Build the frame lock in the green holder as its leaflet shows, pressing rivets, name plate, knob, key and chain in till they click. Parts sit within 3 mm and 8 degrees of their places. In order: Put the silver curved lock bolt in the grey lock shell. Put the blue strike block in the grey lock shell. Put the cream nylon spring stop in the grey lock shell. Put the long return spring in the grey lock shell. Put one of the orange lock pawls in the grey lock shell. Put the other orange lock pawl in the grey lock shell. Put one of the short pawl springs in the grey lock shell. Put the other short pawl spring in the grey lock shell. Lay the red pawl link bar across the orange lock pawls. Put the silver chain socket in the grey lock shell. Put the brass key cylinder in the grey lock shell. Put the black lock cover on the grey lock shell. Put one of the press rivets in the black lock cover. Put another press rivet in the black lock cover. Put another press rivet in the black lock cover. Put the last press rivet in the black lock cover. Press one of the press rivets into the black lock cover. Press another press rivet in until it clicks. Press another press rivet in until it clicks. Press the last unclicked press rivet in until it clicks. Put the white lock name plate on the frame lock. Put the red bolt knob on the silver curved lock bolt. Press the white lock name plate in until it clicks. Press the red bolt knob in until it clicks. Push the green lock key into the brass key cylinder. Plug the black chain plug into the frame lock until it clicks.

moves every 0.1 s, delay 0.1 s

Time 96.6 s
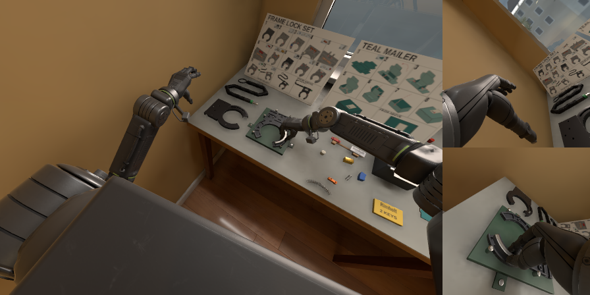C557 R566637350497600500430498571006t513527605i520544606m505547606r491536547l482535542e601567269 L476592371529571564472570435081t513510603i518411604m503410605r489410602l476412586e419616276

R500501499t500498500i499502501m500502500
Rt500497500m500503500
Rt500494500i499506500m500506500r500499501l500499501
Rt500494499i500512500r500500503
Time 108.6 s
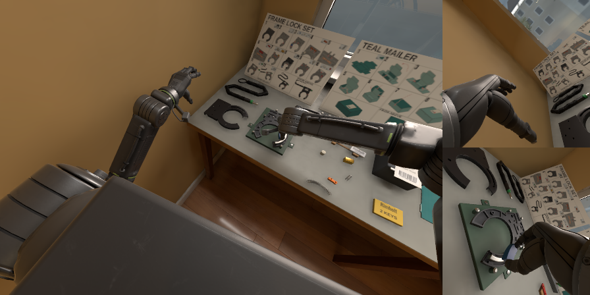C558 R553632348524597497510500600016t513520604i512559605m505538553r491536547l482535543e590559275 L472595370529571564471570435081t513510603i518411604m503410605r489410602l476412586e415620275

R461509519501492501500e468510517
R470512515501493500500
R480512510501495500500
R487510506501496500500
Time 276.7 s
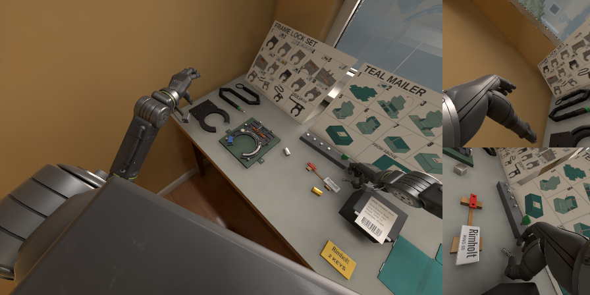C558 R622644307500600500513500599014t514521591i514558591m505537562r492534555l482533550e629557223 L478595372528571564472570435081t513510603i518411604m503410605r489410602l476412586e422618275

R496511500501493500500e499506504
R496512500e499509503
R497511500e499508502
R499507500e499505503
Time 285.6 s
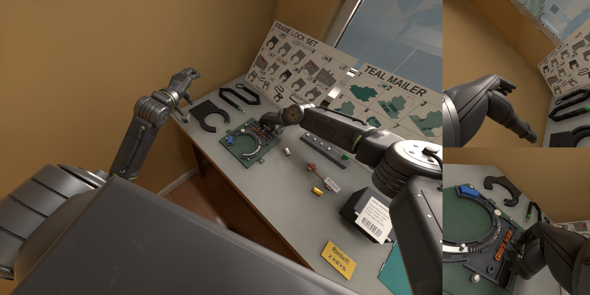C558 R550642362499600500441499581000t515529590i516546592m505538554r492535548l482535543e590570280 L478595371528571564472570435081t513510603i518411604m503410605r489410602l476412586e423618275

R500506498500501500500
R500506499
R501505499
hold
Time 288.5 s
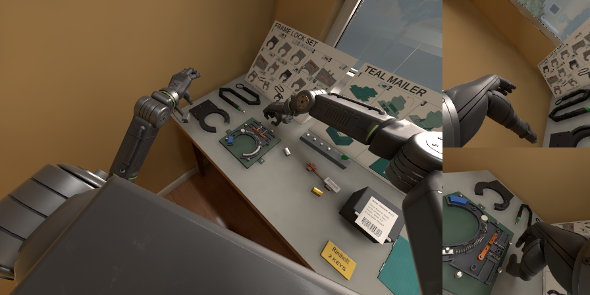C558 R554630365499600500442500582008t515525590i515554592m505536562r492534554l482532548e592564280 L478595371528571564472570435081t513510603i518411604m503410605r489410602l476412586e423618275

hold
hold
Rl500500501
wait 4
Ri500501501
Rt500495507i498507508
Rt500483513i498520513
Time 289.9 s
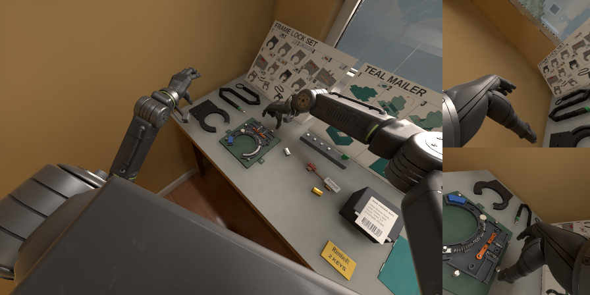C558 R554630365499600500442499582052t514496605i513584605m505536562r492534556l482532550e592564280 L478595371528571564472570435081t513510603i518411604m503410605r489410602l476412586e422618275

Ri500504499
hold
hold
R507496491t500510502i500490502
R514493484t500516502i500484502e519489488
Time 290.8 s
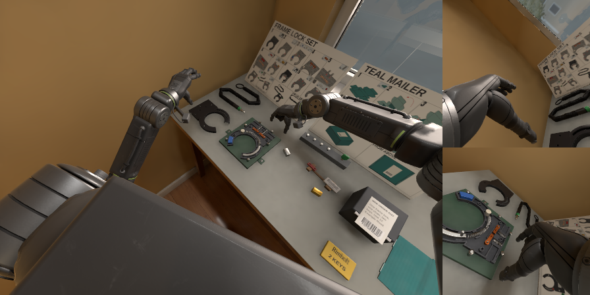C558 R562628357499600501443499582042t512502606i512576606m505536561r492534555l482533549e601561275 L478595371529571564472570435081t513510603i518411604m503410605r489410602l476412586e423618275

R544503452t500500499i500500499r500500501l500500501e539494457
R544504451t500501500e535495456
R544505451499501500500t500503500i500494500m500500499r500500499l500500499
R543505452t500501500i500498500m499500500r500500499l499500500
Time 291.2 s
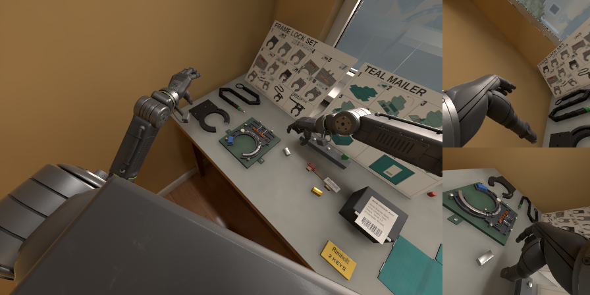C558 R577629342500600501444499583038t512504605i513574605m505536563r492534556l482533550e614558261 L478594371529571564472570435081t513510603i518411604m503410605r489410602l476412586e422618275

R540509455499501500500t500502500i500497500m500500499l500500499
R536512460499501500500i500501500m500500501r500500501l500500501
R528516468r500500501
R521518476
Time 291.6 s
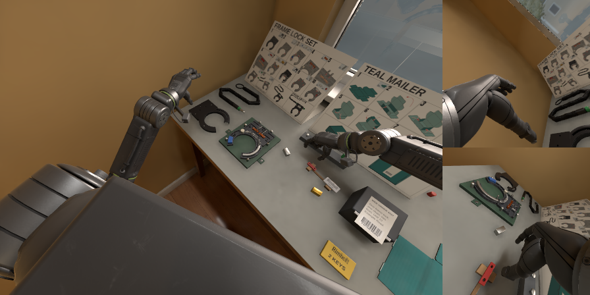C558 R590633327500600501445499583035t512507605i512572605m505536562r492534555l482533550e623559245 L478595371528571564472570435081t513510603i518411604m503410605r489410602l476412586e422618275

R513516484
R509513490m500500499
hold
R502503497
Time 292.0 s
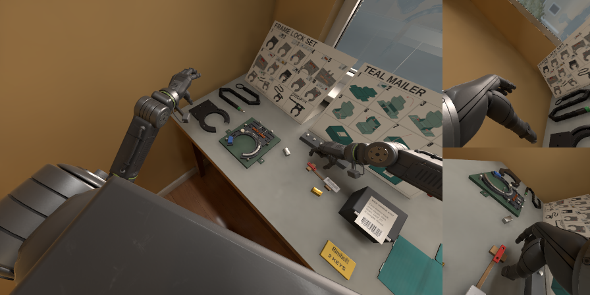C558 R595638322500600500445500583035t512507605i512572605m505536563r492534556l482533551e625562239 L478595371528571564472570435081t513510603i518411604m503410605r489410602l476412586e422618275

hold
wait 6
R499500500
R498500500e500496502
hold
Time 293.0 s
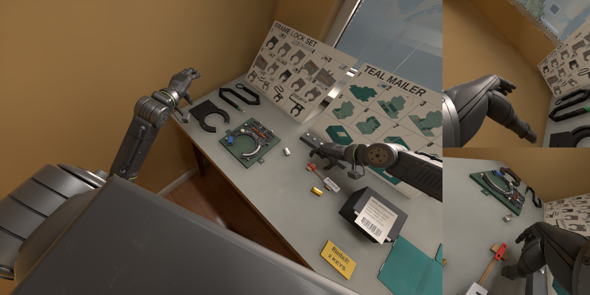C558 R595639322500600500445500583035t512507605i512572605m505536562r492534556l482533551e625562239 L478595371528571564472570435081t513510603i518411604m503410605r489410602l476412586e422618275

hold
hold
hold
hold
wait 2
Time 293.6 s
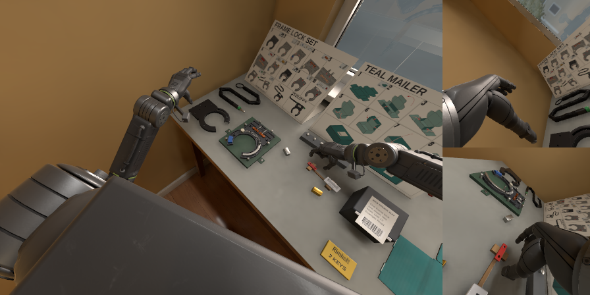C558 R595638322500600500445500584035t512507605i512572605m505536562r492534556l482533551e625561240 L478594371528571564472570435081t513510603i518411604m503410605r489410602l476412586e422618276

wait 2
R496502497
R492505495
R490510495
R490513495
R493513496
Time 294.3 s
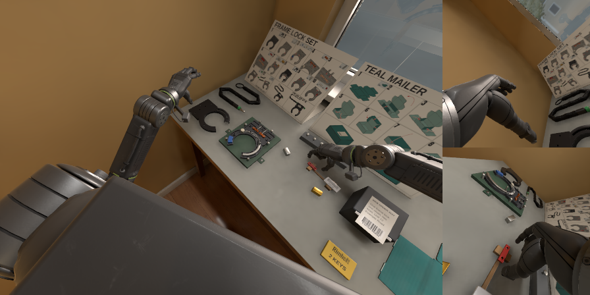C558 R593640321500600500445500584035t512507605i512572605m505536562r492534556l482533551e625561240 L478594371528571564472570435081t513510603i518411604m503410605r489410602l476412586e422618276

R496510497500500499500
hold
R499502499
hold
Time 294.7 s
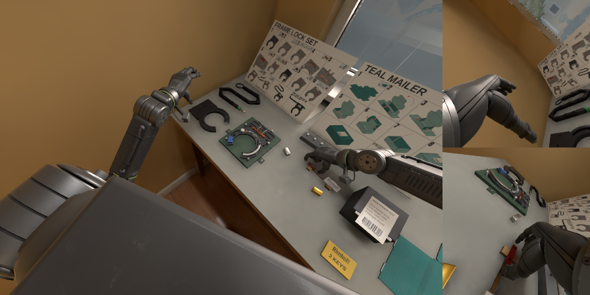C558 R591644320500600500445500584035t512507605i512572605m505536562r492534556l482533551e624562241 L478594371528571564472570435081t513510603i518411604m503410605r489410602l476412586e422618276

hold
Rt500504500i500495500
hold
Rt500504500i500495500
Rt500504500i500495500
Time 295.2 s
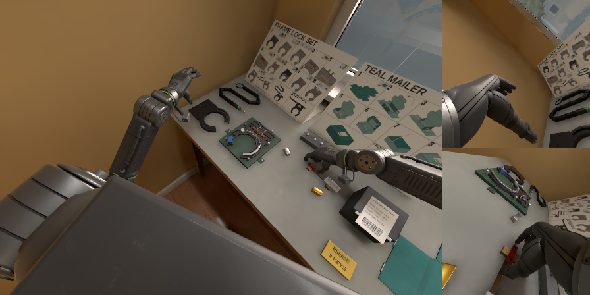C558 R591644320500600500445500584030t513509605i512569605m505536562r492534556l482533551e624562241 L478594371528571564472570435081t513510603i518411604m503410605r489410602l476412586e422618276

Rt500504500i500495500
Rt500504500i500495500
Rt500504500i500495500
Rt500504500i500495500
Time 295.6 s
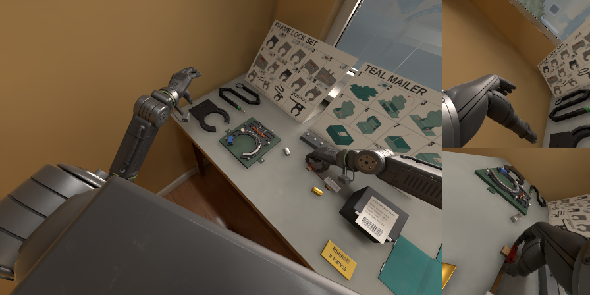C558 R591644320500600500445500584023t513514605i513563605m505536562r492534556l482533551e624562241 L478594371528571564472570435081t513510603i518411604m503410605r489410602l476412586e422618276

Rt500503499i500497499l500500499
Rt500509498i501492498m500500499r500500498l500500498
Rt501514497i502486497m500500497l501500498
Rt501515497i502485497r500500497l501500498
Ri502485497m500500497l501501498
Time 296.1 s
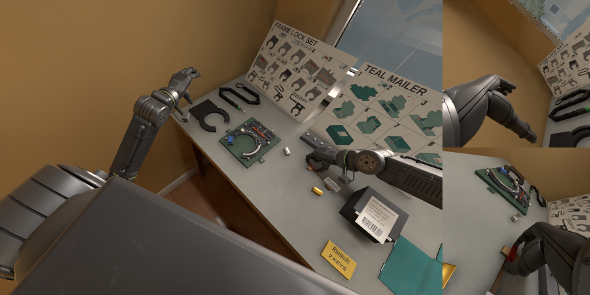C558 R591644320500600500445500584021t513515604i513561605m505536560r492534554l482533549e624562241 L478594371528571564472570435081t513510603i518411604m503410605r489410602l476412586e422618276

Rt501515497m500500497r500500498
Rr500500498l500500498
Rm500500497r500500498l500500498
hold
Rm500500498r500500498l500500498
hold
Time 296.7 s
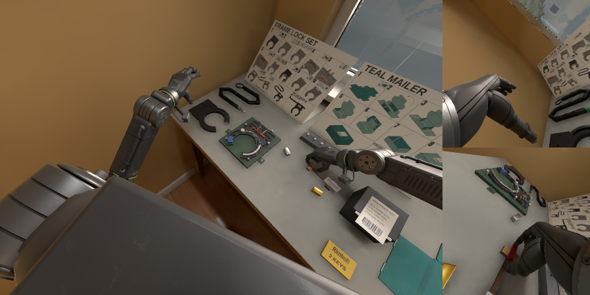C558 R591644320500600500445500584020t512516604i513561605m505536555r492534550l482533545e624562241 L478594371528571564472570435081t513510603i518411604m503410605r489410602l476412586e422618276

R500497499t502515497m500501498r500500498l500501498
R500495499
R500492499
R499491499m500501499r500501499l500501499
R499489500
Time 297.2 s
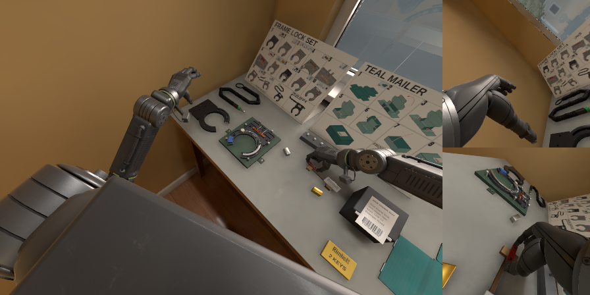C558 R591643320501600500445500584021t513516604i513561605m505537553r492534548l482534543e624562240 L478594371528571564472570435081t513510603i518411604m503410605r489410602l476412586e422618276

R499487500
R499485500
R497483501r499501499
R492480506
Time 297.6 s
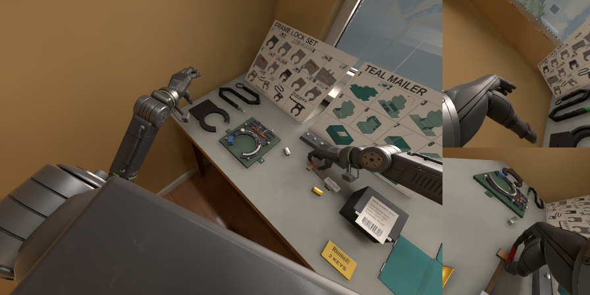C558 R591639321501600500445500584021t513516604i513561605m505538552r492535548l482535543e625560239 L478594371528571564472570435081t513510603i518411604m503410605r489410602l476412586e422618276

R484478512500499500500
R471481523500498500500e491489526
R460487532
R453493538500498500500
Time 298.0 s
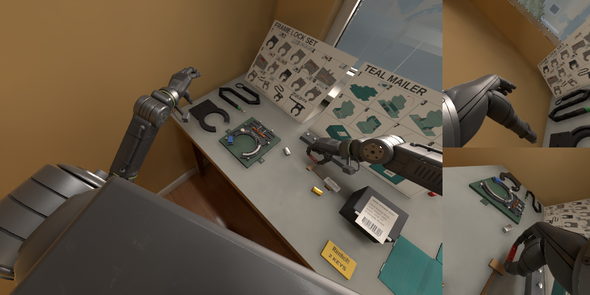C558 R587632324500600500444500583021t513516604i513561605m505538552r491535547l482535543e624557243 L478594371528571564472570435081t513510603i518411604m503410605r489410602l476412586e422618276

R450497540501498500500
R450498540501497500500e469503549
R450499540501497500500
R450499540
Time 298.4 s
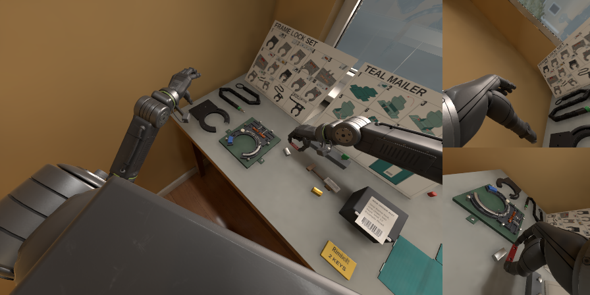C558 R571631337500600500442500582021t513516604i513561605m505538552r491535547l482535543e616558258 L478594371528571564472570435081t513510603i518411604m503410605r489410602l476412586e422618275

R450500540501498500500
R453501537501498500500
R458504533501498500500e459511533
R467509527501498500500
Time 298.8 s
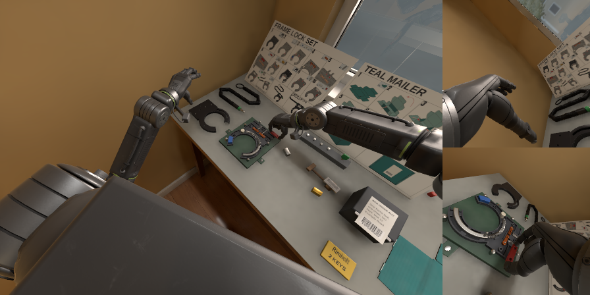C558 R555631351500600500440500580021t513516604i513561605m505538552r491535547l482535543e603560273 L478595371528571564472570435081t513510603i518411604m503410605r489410602l476412586e423618275

R475512521
R483512514
R489509508
R494506504
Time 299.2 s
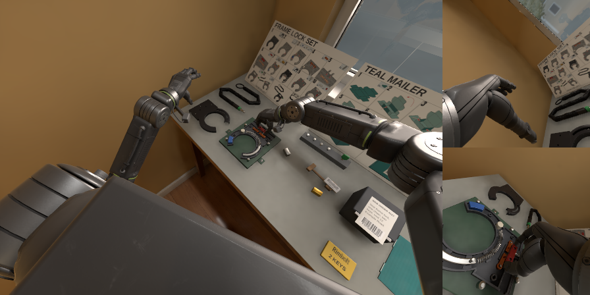C558 R545635359500600500438500579021t513516604i513561605m505538552r491535547l482535543e592565280 L478595371528571564472570435081t513510603i518411604m503410605r489410602l476412586e423618275

hold
hold
hold
hold
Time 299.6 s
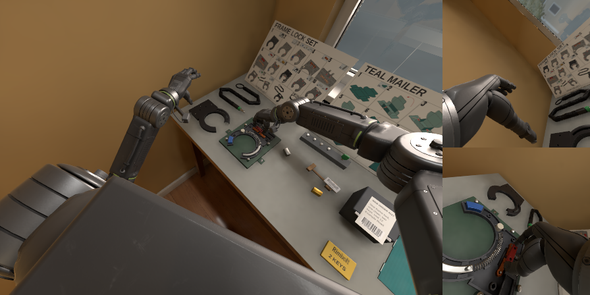C558 R543637361500600500438500579021t513516604i513561605m505538552r491535547l482535543e590566281 L478595371528571564472570435081t513510603i518411604m503410605r489410602l476412586e423618275

hold
hold
hold
hold
R502498498
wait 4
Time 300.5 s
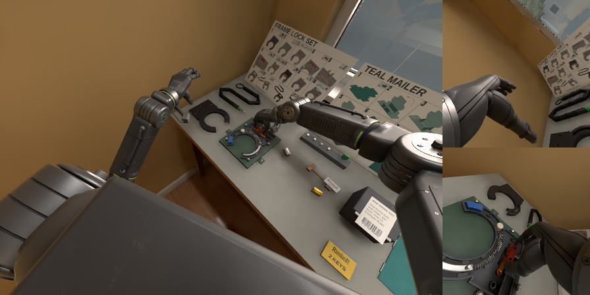C558 R544636361500600500438500579021t513516604i513561605m505538552r491535547l482535543e590566281 L478595371528571564472570435081t513510603i518411604m503410605r489410602l476412586e423618275

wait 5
R500500498500499501500
R500502498
R500503498501499501500
R500505499501499501500
R501506499
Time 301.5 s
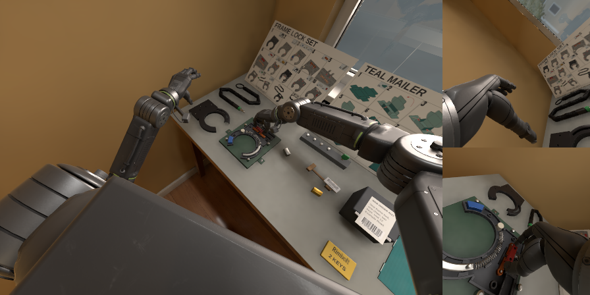C558 R544637360500600501438499578021t513516604i513561605m505538552r491535547l482535543e590567281 L478595371528571564472570435081t513510603i518411604m503410605r489410602l476412586e423618275

R501507499
R501505499
R500504498
hold
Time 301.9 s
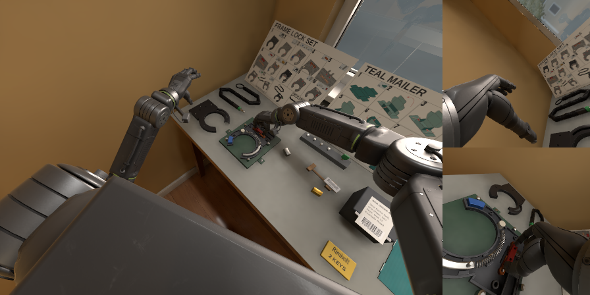C558 R544639361499600501437499578021t513516604i513561605m505538552r491535547l482535543e590569280 L478595371528571564472570435081t513510603i518411604m503410605r489410602l476412586e423618275

R500501498
hold
hold
Rt502511498i501488497r500501500
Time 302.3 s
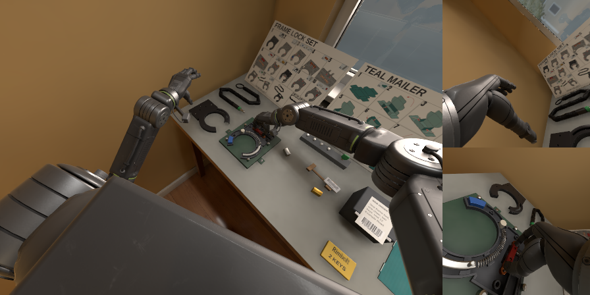C558 R544640361499600501437498578021t513516604i513561605m505538552r491535547l482535543e590569280 L478595371528571564472570435081t513510603i518411604m503410605r489410602l476412586e423618275

Rt500504500i500496500r500501500
Rt500499500i500501500r500499500
Ri500501500r500499500
Rt500498500i501501500
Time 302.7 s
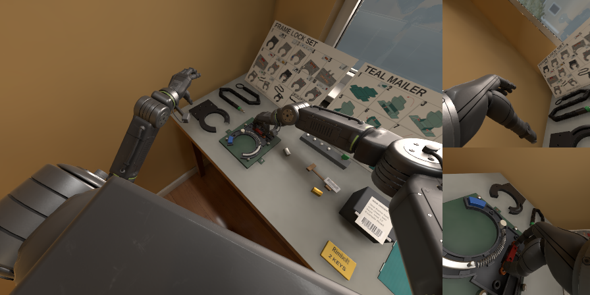C558 R544640361499600501437499578023t513515604i513562606m505538552r491536547l482535543e590569280 L478595371528571564472570435081t513510603i518411604m503410605r489410602l476412586e423618275

Rt500497500i501502500
Rt499495500i500504500
Rt500494500
Rt500493500i500504500
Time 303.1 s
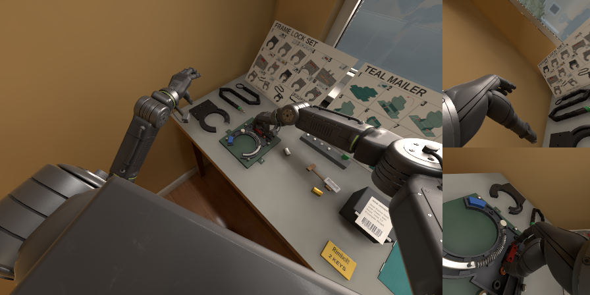C558 R544640361499600501437499578024t513514604i514564605m505538552r491535547l482535543e590569280 L478595371528571564472570435081t513510603i518411604m503410605r489410602l476412586e423618275

Ri500505500
Rt500492500
Rt499492500
Rt499491500i499506500
Rt499490500
hold
Rt499489500i499507500
Rt499489500i500507500
R501498499t499488500i500508500
R501495499t499488500
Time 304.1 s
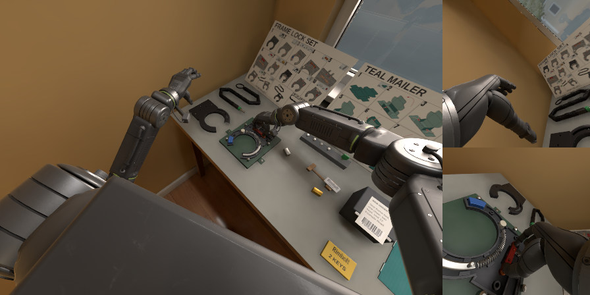C558 R544640361499600501437498578026t513513604i513565605m505538552r491535547l482535543e590569280 L478595371528571564472570435081t513510603i518411604m503410605r489410602l476412586e423618275

R501488499t499488500
R501481499t500497500i499500500m500500501r500500501l500500501
R505477502t500506500i499497500m500499505r500498502
R509478506t500508500i500496500r500499505l500499503
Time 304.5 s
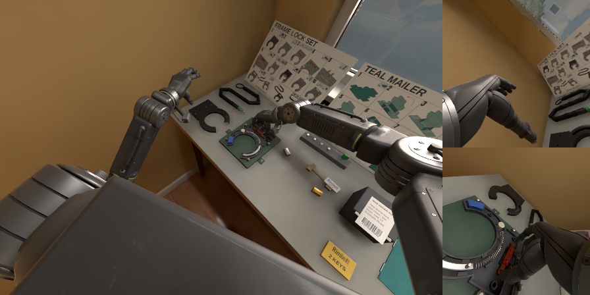C558 R544637361499600501437499578041t512502604i513572605m505538553r491535547l482535543e591568280 L478595371528571564472570435081t513510603i518411604m503410605r489410602l476412586e423618275

R511483508t500507500m500500505l501498505
R511488508m500500505r500500503
R508493505r500500502l500500502
Rm500499503r500500502l500500501
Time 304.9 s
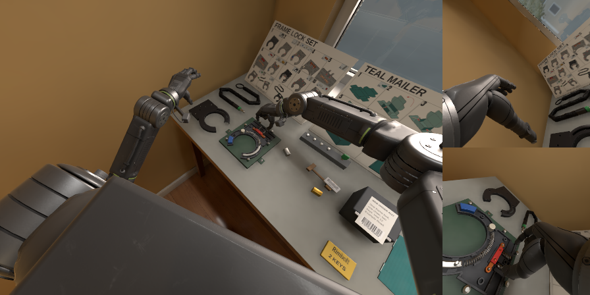C558 R547631363499600501437499578030t513510604i513568605m505537559r491534552l482533547e591566280 L478595371528571564472570435081t513510603i518411604m503410605r489410602l476412586e423618275

Rl500500501
Rr500500502
Rl500500501
Rl500500501
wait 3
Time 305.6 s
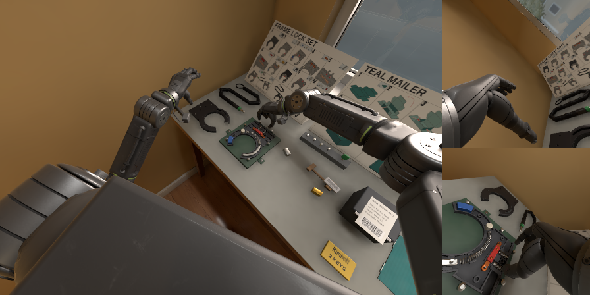C558 R548630364499600501437498578029t513511604i513568605m505536562r491534555l482533550e591566281 L478595371528571564472570435081t513510603i518411604m503410605r489410602l476412586e423618275

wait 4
Ri500501501m500500501
Rt500496501i501506501m500501509
Rt500488501i503513501m499509526
Rt500482500i505515500m499532539
Rt500483499i505515498m500545534
Ri504508498m501540517
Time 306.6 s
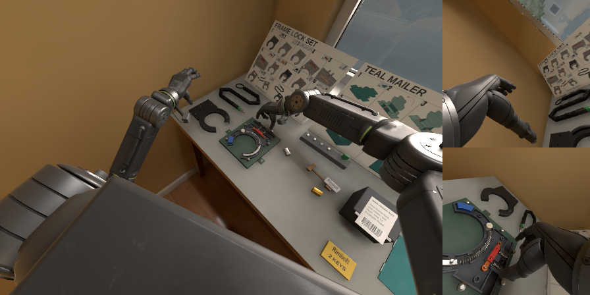C558 R548630364499600501437498578050t512500605i516581606m504545589r491534555l482533550e591566281 L478595371528571564472570435081t513510603i518411604m503410605r489410602l476412586e423618275

Rm501526503
Rm501513499
hold
hold
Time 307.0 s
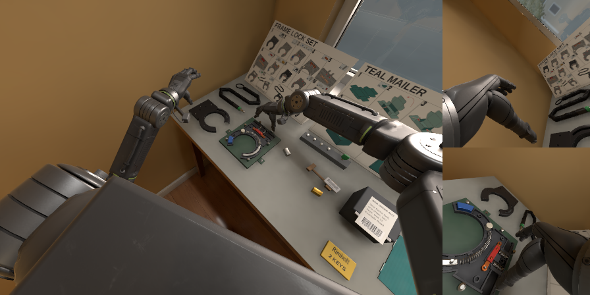C558 R548630364499600501437498578080t513490603i519587605m505587606r491534555l482533550e591566281 L478595371528571564472570435081t513510603i518411604m503410605r489410602l476412586e423618275

R507496492500503500500t500510501i501495500m500494500e509491496
R515494485500506500500t500515501i501490500m500488500e519484491
R525494475500510500500t500515501i500490500m500488500
R533497467500513500500t500512500m500488500
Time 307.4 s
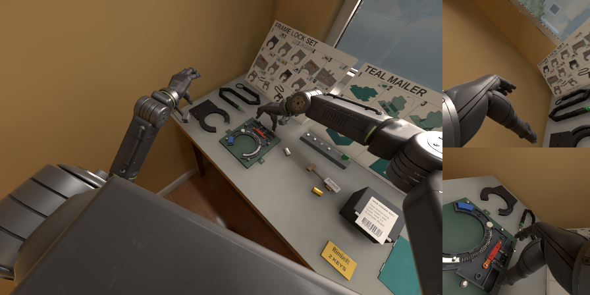C558 R550629362499600501439499579072t513498604i520581607m505584605r491534555l482533550e594563279 L478595371529571564472570435081t513510603i518411604m503410605r489410602l476412586e423618275

R539502460499516500500t500506500i500493499m500490500
R542506456499518500500t500504500i500497500m500495500
R540510457499518500500i500496500m500496500
R536513461499516500500t500503500i500499500m500499500
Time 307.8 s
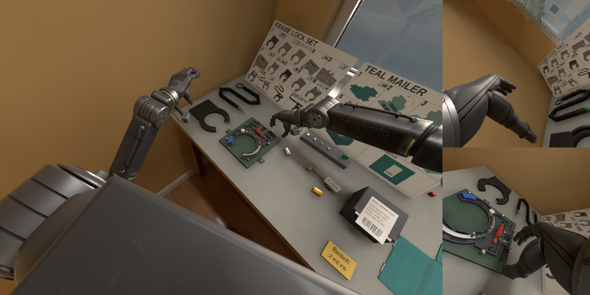C558 R562629351500600501454499589050t513509604i520572605m505571605r491534555l482533550e606556270 L478594371529571564472570435081t513510603i518411604m503410605r489410602l476412586e422618275

R529517470499514500500t500508500i500497500m500497500r500500499l501500499
R522519477499511500500t500499500i500501500m500499500r500500501l501500501
R514517484499508500500t500498500i500499500
R509512490500505500500i500499500r500500501
